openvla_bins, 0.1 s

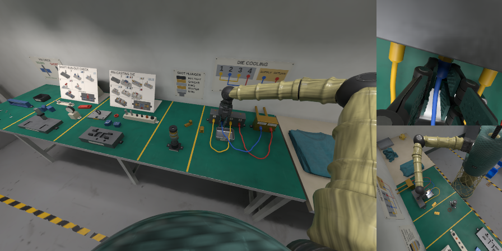R 239 -18 924, 0 73 68, 97 17 -18, 15. Base. Camera 674, 0 -73 -68

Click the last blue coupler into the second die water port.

128 128 128 128 128 128 0 128 128 128
